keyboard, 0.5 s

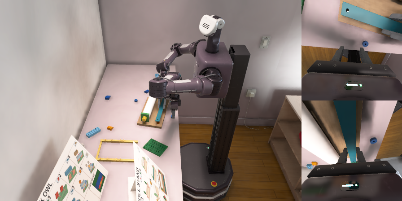R 68 1110 1404, -11 87 -48, 97 0 -23, 27. L 144 1088 1299, 0 100 0, 4 0 100, 51. Base. Camera 1177, 0 60 80, 100 1 0

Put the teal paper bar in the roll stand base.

R> f18 x27
